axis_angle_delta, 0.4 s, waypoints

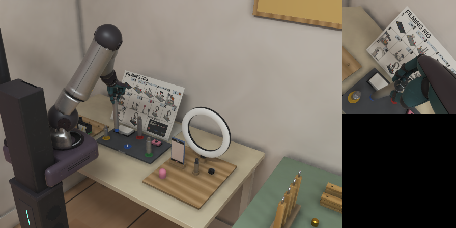R 493 151 980, 0 3 -100, 95 31 1, 17, tips 14 28 124, 24 59 126, 6 61 125, -10 43 56, -22 41 51. Base. Camera -679 -1016 1781, 72 50 -47, 58 -81 2

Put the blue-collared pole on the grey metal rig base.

position: -2.5 -8.1 -0.8; rotation: 0.64 0.77 -0.09 0.3; gripper: 0.2; thumb: 0.4 1.9 -0.6; index: -0.2 -1.3 -0.5; middle: 0.0 -0.8 -0.3; ring: 0.0 0.0 0.0; little: 0.1 -0.1 0.1
base: 0.0 0.0 0.0
